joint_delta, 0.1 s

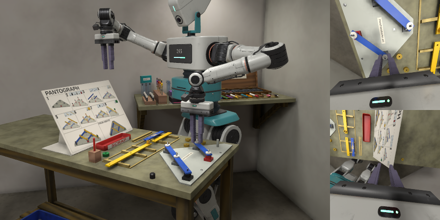R joints 119 35 -95 87 -67 103 29, 470 -180 338, 0 0 -100, 42 -91 0, 31. L joints 100 83 -121 133 -103 74 78, 298 335 48, -1 0 -100, 45 -89 0, 20. Torso joints 320. Base. Camera 1026 1241 435, -52 -83 -22, -84 54 -2

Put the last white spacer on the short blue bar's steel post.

R500500500499500500500500 L499499499499499498500511 B500500500
